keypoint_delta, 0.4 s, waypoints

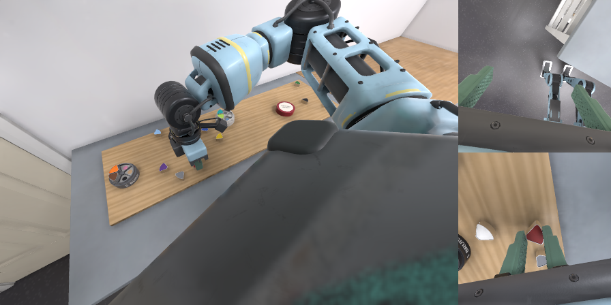R -98 397 248, 1 100 0, 49 -1 -87, 23. L -386 252 -141, 1 100 0, 70 0 72, 110. Base. Head -46 54. Camera 1250, 0 81 58, 100 0 0

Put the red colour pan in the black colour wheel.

R471451547500501496496501504 L501500499498500502498500502 B499500500
